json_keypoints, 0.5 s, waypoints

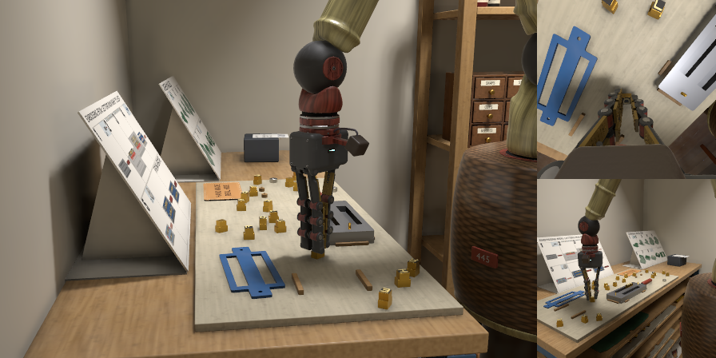R 562 -42 886, 0 0 -100, -97 -23 0, 15. Base. Camera 1088 714 1197, -48 -85 -22, -87 50 -1
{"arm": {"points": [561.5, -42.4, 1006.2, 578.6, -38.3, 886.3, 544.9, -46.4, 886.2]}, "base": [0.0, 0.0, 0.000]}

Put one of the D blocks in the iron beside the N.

{"arm": {"points": [554.3, -50.7, 1048.2, 568.2, -45.1, 928.2, 540.8, -56.6, 928.2]}, "base": [0.2, 0.0, 0.000]}
